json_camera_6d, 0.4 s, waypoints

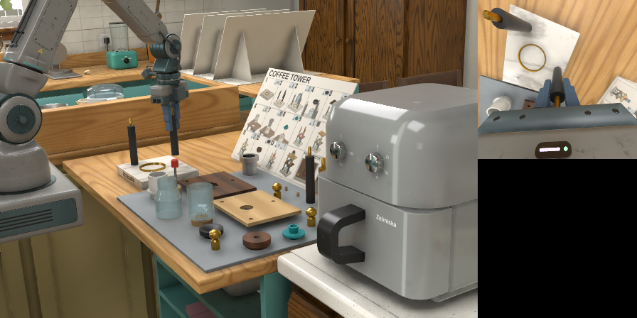R -189 -95 1796, 5 96 28, 57 -26 78, 21. Base. Camera 1422, -5 -96 -27
{"arm": {"position": [-0.189, -0.095, 1.796], "rotation": [-0.817, -0.116, 0.564, 0.573, -0.256, 0.778], "gripper": 0.021}, "base": [0.000, 0.000, 0.000]}

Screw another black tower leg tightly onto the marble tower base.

{"arm": {"position": [-0.188, -0.085, 1.799], "rotation": [-0.816, -0.117, 0.565, 0.575, -0.258, 0.776], "gripper": 0.000}, "base": [0.000, 0.000, 0.000]}
